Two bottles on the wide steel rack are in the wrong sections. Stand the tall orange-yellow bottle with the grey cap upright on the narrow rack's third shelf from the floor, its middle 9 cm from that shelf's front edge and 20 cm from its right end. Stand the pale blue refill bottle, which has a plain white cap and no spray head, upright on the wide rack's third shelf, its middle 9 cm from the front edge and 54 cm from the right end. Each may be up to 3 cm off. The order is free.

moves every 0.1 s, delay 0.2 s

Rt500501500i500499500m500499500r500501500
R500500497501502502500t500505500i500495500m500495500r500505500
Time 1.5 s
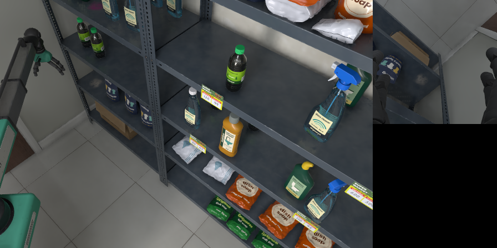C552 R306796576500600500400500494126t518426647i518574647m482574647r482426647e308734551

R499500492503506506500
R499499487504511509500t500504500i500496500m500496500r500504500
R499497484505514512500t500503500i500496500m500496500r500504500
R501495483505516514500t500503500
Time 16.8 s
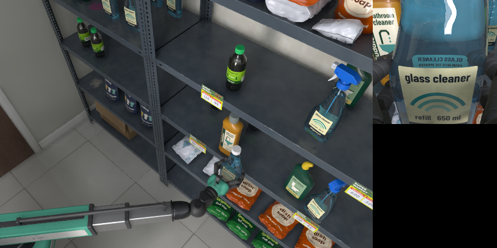C552 R558789413566500575575500434072t519454646i518541645m482541645r482460645e495789363

R549500505
R545500519
R539500529
R534500534
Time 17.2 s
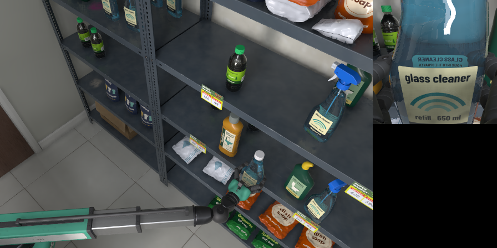C552 R580789412566500575575500434072t519454646i518541645m482541645r482460645e517789365

R530499533i501454486m501454487r501542488
R524499529
R519500524i501454486m501454487r501542488
R514500517i501454486m501454487r501542488
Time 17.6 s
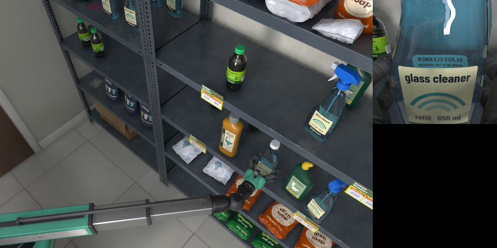C552 R595789427566500575575500434072t519454646i518541645m482541645r482460645e531789378

R510499512i501454486m501454487r501542488
R505499506i501454486m501454487r501542488
Ri501454486m501454487r501542488
Ri501454486m501454487r501542488
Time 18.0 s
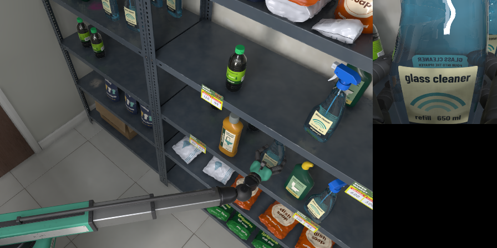C552 R602789434566500575575500434072t519454646i518541645m482541645r482460645e536789384

Ri501454486m501454487r501542488
Ri501454486m501454487r501542488
R499505500i501454486m501454487r501542488e500506500
R499512500i501454486m501454487r501542488e500513500
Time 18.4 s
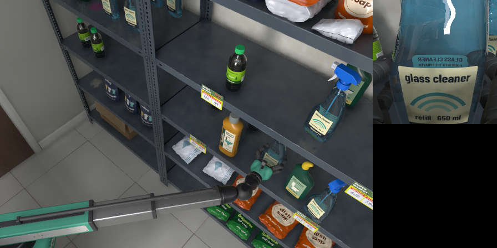C552 R602789434566500575575500434072t519454646i518541645m482541645r482460645e536789383

R500515500i501454486m501454487r501542488e501517500
R500512500i501454486m501454487r502542488e501514500
Ri501454486m502454487r502542488e500508500
R499501499i502454486m502454487r502542488
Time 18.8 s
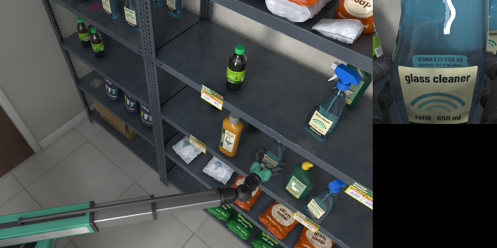C552 R602794434566500575575500434072t519454646i518541645m482541645r482460645e536794384

Ri502454486m502454487r502542488
Ri502454486m502454487r502542488
R500501500i502454486m502454487r502542488
R500502500500500500500t499523497i501467493m501467493r501531494
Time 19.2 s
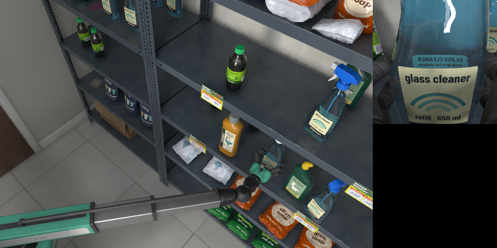C552 R601795434566500575575500434072t519454645i518541645m482541645r482460645e536795383

Rt500507500i500490500m500490500r500510500
Rt500499500i500500501m500500501r500500501
Rt500498500i500501500m500501500r500499500
Rt500498500i500501500m500501500r500499500
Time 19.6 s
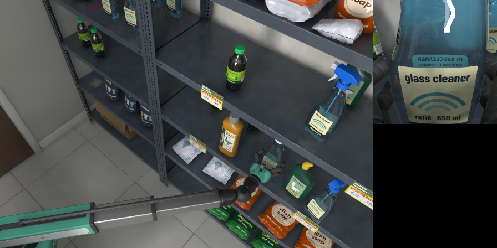C552 R601795434566499575575500434075t519452645i518543645m482543645r482458646e536795383

Rt500498500i500502500m500502500r500498500
Rt500489501i500513501m500513501r500486501
Rt500479500i500524500m500524500r500475500
Rt499482500i500522499m500521500
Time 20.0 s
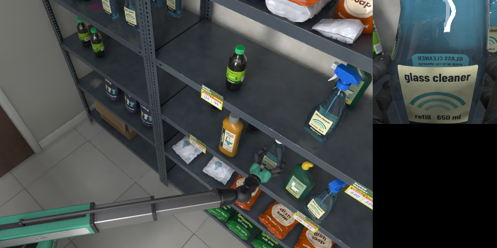C552 R601795434566500575575500434084t519448645i518547646m482547645r482453646e536795383

Rt499492500i500511499m500511500r500490499
Rt500500501i500502500m500502500
Rt500502501i500499501
Rt500503501
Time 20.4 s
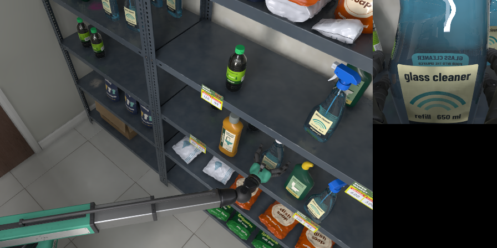C552 R601795434566500575575500434125t518429646i518570646m482570646r482431646e536795383

Rt500502500
R499500498i500499500
R493500492
R487500485
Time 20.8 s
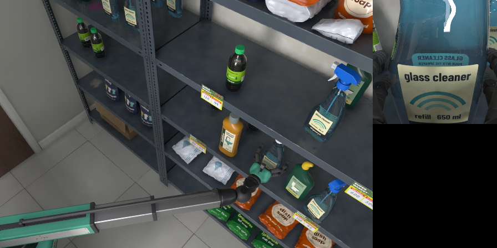C552 R601795433566500575575500434121t518432647i518569647m482568646r482432646e536795383

R481500479
R477500475
R473500470
R469500467
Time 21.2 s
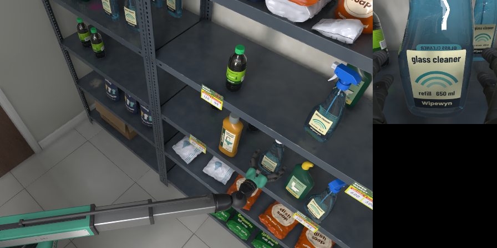C552 R593795425566500575575500434120t518432647i518568647m482568646r482432646e528795375

R465500468
R461500473
R456500483
R453500495500499500500
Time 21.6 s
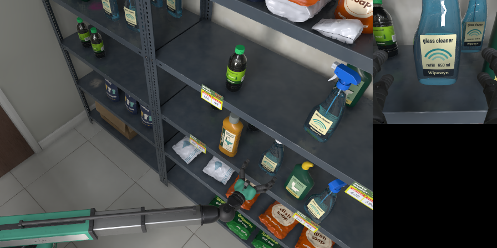C552 R578795411566500575575500434120t518432647i518568647m482568646r482432646e512795363

R453500506
R454500515500498500500
R456500522500498500500
R459501526500498500500
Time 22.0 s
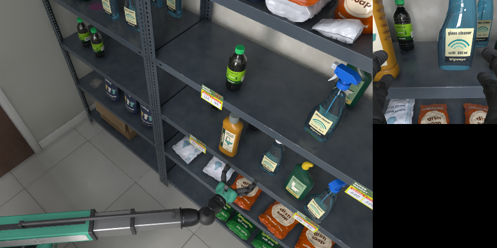C552 R557795412565500576576500435120t518432647i518568647m482568646r482432646e492795363

R463501526500498500500
R468500525500498500500
R473500521
R478500517500499500500
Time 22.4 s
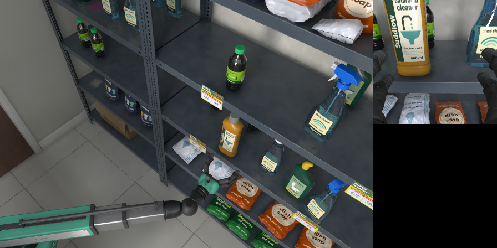C552 R538795425563500578578500437120t518432647i518568647m482568646r482432646e477795372

R484500513
R489500510
R494500505
hold
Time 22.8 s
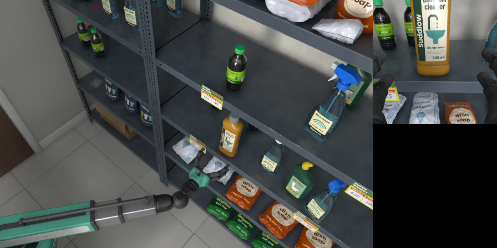C552 R532795430562500578578500438120t518432647i518568647m482568646r482432646e469795377

hold
R502500501
R507500508
R514500516500501500500
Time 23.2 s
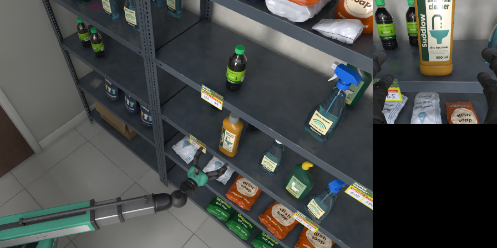C552 R532795431562500578578500438120t518432647i518568647m482568646r482432646e469795377

R520500525
R524500530500502500500
R524502528
R521503525499501501500
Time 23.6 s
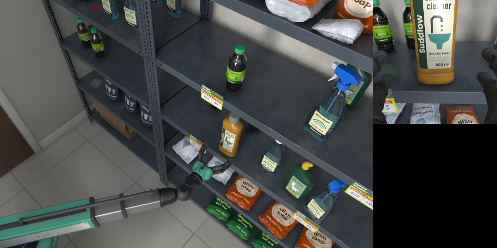C552 R540795441564500577577500436120t518432647i518568647m482568646r482432646e477795387

R518505521498500502500
R515505518497500502500
R513504515498500502500
R511502514
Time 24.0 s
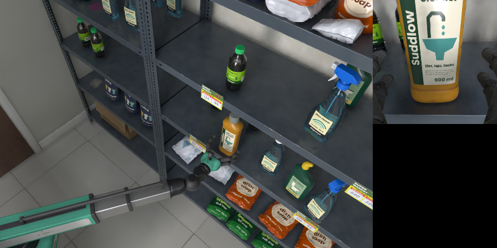C552 R549797451564504577577500436120t518432647i518568647m482568646r482432646e485795396

R510501512
R508501510
R505501506
hold
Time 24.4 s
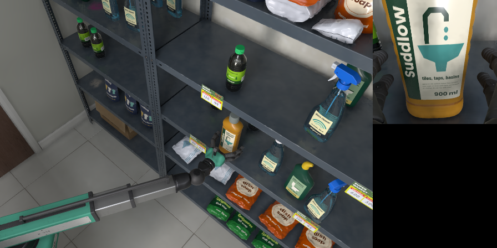C552 R553798456564504577577500436120t518432647i518568647m482568646r482432646e490795401

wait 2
Rt500505500i500495500m500494500r500506500
hold
R500500500i500495500m500494500r500506500
Rt500502500i500495500m500494500r500506500
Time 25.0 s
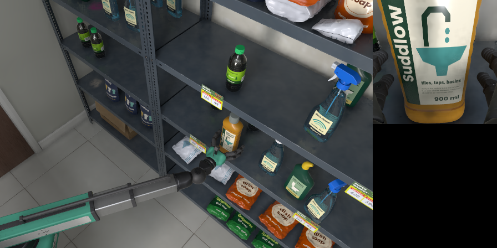C552 R554798456564505577577500436112t518436647i518564647m482564646r482436646e490795401

Rt500502500i500495500m500494500r500506500
Rt500502500i500495500m500494500r500506500
Rt500503500i500495500m500494500r500506500
Rt500504500i500495500m500494500r500506500
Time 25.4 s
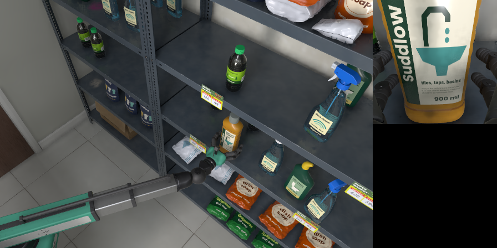C552 R554798456564505577577500436105t518439647i518559647m482558646r482442646e490795401

Rt500504500i500495500m500494500r500506500
Rt500504500i500495500m500494500r500506500
Rt500504500i500495500m500494500r500501500
Rt500505500i500495500m500494500
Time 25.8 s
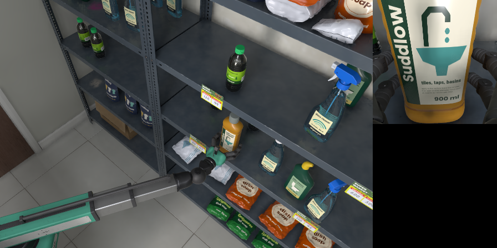C552 R554798456564505577577500436093t518444647i518552646m482550646r482448646e490795401

Rt500505500i500495500m500499500
Rt500505500i500495500
Rt500499500i500495500
Rt500507500i500489500m500487500r500513501
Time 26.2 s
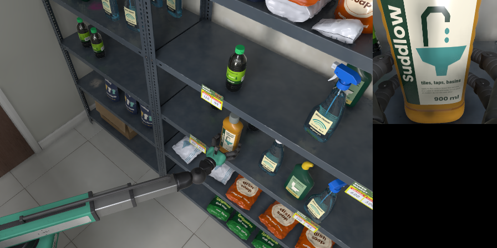C552 R554798456564505577577500436083t518448647i518547646m482549646r482447646e490795401

Rt500522498i500469495m500467495r500533497
Rt500536495i500452487m500451487r500551489
Rt500538493i500448483m500447483r500555485
hold
R500498500
R500495500502500498500
R500492499503500497500
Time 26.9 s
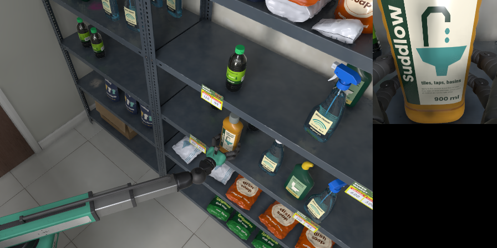C552 R554798456564504577577500436079t518451646i518545646m482546646r482450646e490795401

R499491499503500497500
R499490500503500498500
R499490500503500498500
R499492500503500498500
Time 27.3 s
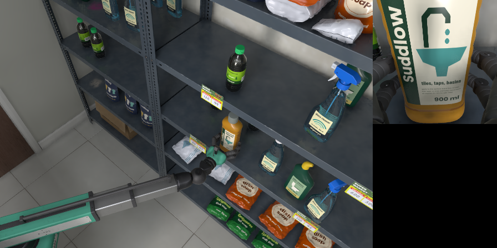C552 R554794456564498577577500436079t518451646i518545646m482546646r482450646e490795401

hold
hold
hold
hold
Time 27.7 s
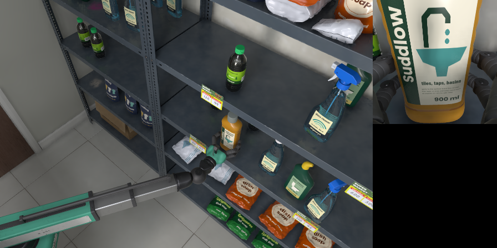C552 R554792456564496577577500436079t518451646i518545646m482546646r482450646e490795401

hold
R499500499
hold
hold
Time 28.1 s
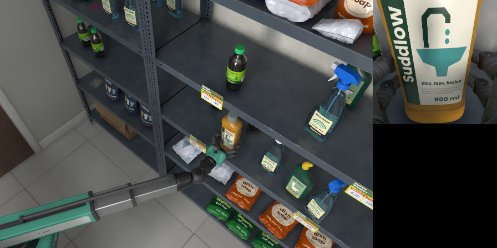C552 R554792456564496577577500436079t518451646i518545646m482546646r482450646e490795401

hold
R493499492
R485499483
R478499476
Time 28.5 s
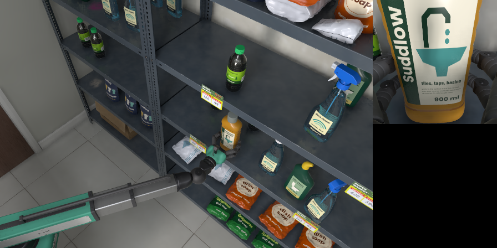C552 R553792455564496577577500436079t518451646i518545646m482546646r482450646e489795400

R473500474
R464500476
R455500483
R450500497500500500500
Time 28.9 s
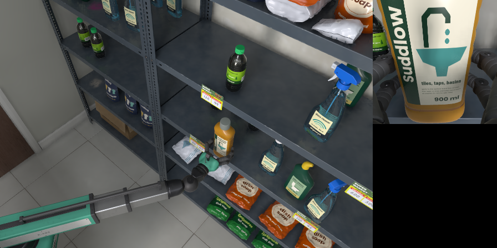C552 R540792444564496577577500436079t518451646i518545646m482546646r482450646e477795390

R450500510
R452501521499500501500
R455501526
R457501531499500501500
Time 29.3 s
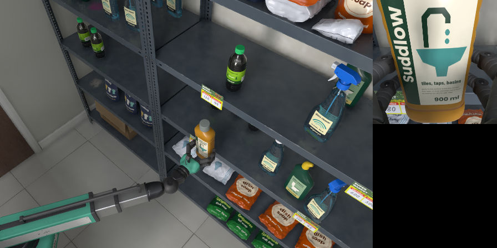C552 R518793447564496577577500436079t518451646i518545646m482546646r482450646e455795392

R459502534498500501500
R460502535
R460502535499500501500
R460502534
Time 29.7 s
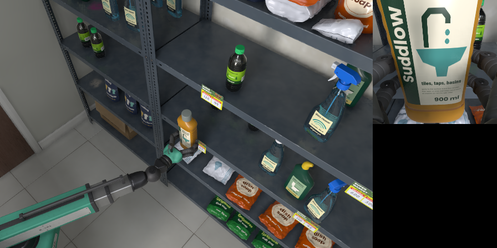C552 R500794462564499576576500436079t518451646i518545646m482546646r482450646e438795404

R460502534
R460502535499500500500
R459501535
R459499535
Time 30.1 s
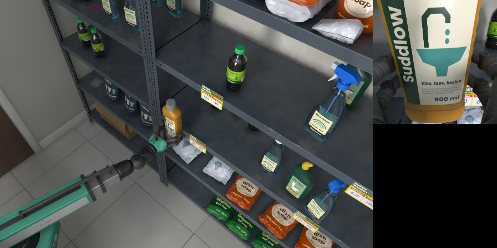C552 R482795478565500576576500435079t518451646i518545646m482546646r482450646e422795416

R460499534500500501500
R463500533
R464499531
R463499531
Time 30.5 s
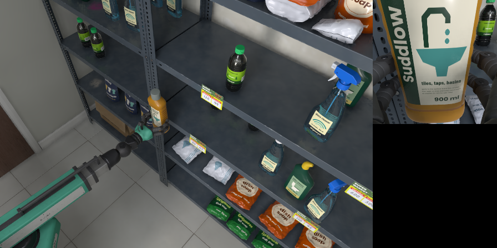C552 R465795493565500576576500435079t518451646i518545646m482546646r482450646e407795429

R461499533
R461500534
R460499535
R460498535500500499500
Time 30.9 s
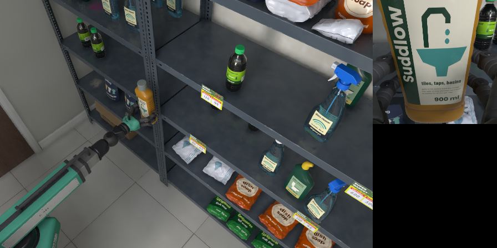C552 R448795508565500576576500435079t518451646i518545646m482546646r482450646e393795441

R460497535501500499500
R462496536
R464495538502500499500
R469495541
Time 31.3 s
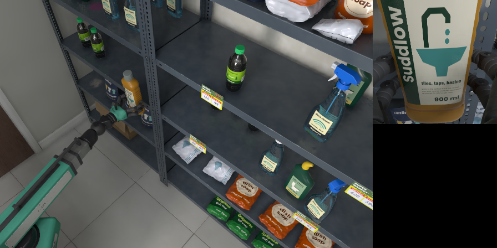C552 R430794524566499575575500434079t518451646i518545646m482546646r482450646e379795455

R474496545501499499500
R486497548
R499498550
R512499546500500500500
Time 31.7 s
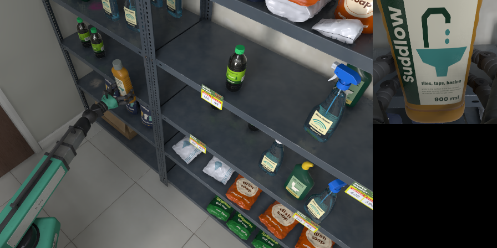C552 R419793544566496575575500434079t518451646i518545646m482546646r482450646e371795474

R521499540
R525499532
R523499526
R519499521
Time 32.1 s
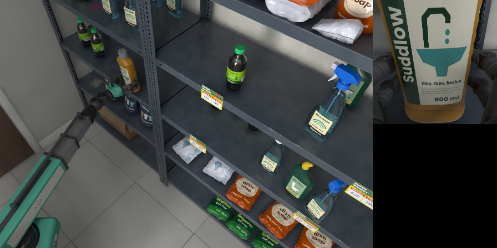C552 R427793563566496575575500434079t518451646i518545646m482546646r482450646e378795493

R516500517
R512502513499500501500
R508504509498500501500
R505505505498500502500
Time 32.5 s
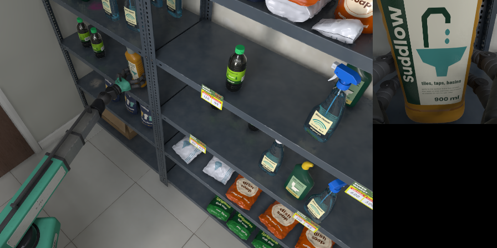C552 R434793571566497575575500434079t518451646i518545646m482546646r482450646e385795501

R502506502498500503500
R500507500497500503500
R499506499497500502500
R500505499498500502500
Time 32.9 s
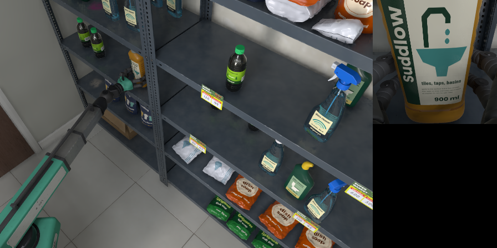C552 R436796573566502575575500434079t518451646i518545646m482546646r482450646e387795503

R500505499498500502500
R500504499
R499501499499500501500
hold
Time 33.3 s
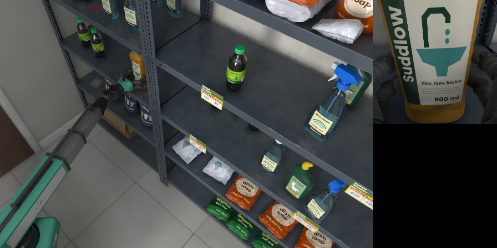C552 R436799573566506575575500434079t518451646i518545646m482546646r482450646e387795503

hold
R500502500t500525497i500464493m500464493r500536494
Rt500506500i500491500m500491500r500509500
R500502500500500500500t500499500i500501500m500501500r500499500
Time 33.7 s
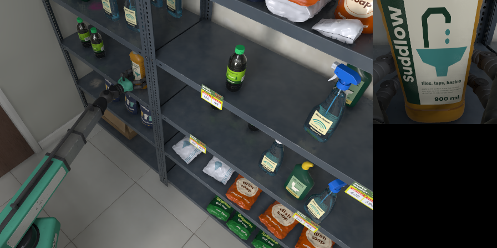C552 R436799573566506575575500434079t519450646i518546646m482546646r482450646e387795503

Rt500498500i500502500m500502500r500498500
Rt500497500i500503500m500503500r500497500
R500501500t500496500i500506500m500506500r500496500
Rt500488500i500515500m500514500r500487500
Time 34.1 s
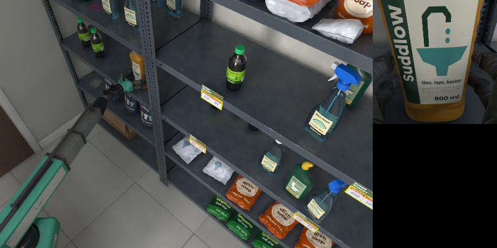C552 R436799573566507575575500434085t519448646i518549646m482549646r482447646e387795503

Rt500488500i500518500m500518500r500484500
Rt500488500m500513500r500490500
Rr500496500
Rt500497500
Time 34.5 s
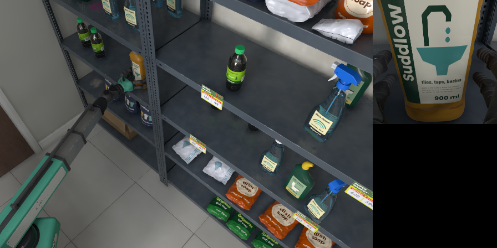C552 R436799573566507575575500434116t519434646i518566647m482567647r482432647e387795503

Rt500501500
Rt500501500
hold
R498501498
R492501491
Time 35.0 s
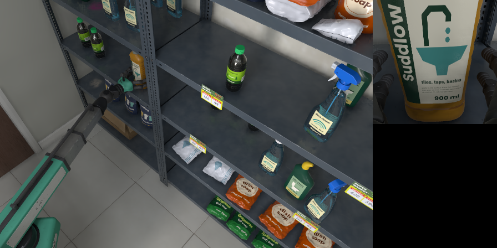C552 R436799573566507575575500434120t519432646i518568647m482568647r482432647e387795503

R485500483
R479499477
R475500472
R471500467
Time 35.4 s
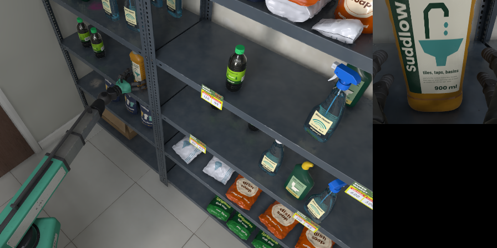C552 R431799567566506575575500434120t519432646i518568647m482568647r482432647e381795496

R468500464
R468500464
R471500467
R476500473
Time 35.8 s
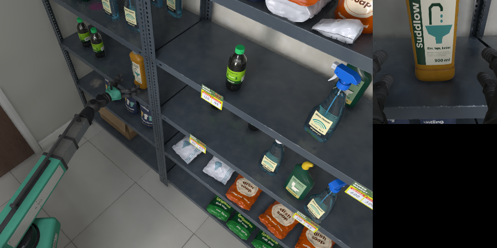C552 R418799552566506575575500434120t519432646i518568647m482568647r482432647e368795480

R480500478
R486500484
R491500489
R495500495
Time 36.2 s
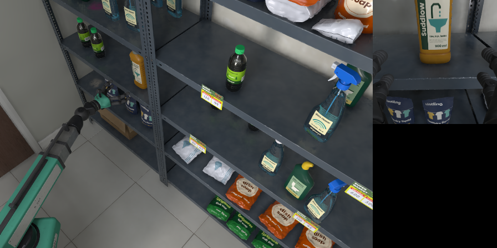C552 R408799541566506575575500434120t519432646i518568647m482568647r482432647e360795470

hold
hold
hold
hold
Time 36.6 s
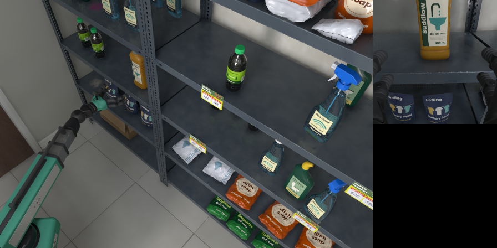C552 R406799539566506575575500434120t519432646i518568647m482568647r482432647e359795468

R501500500
hold
hold
hold
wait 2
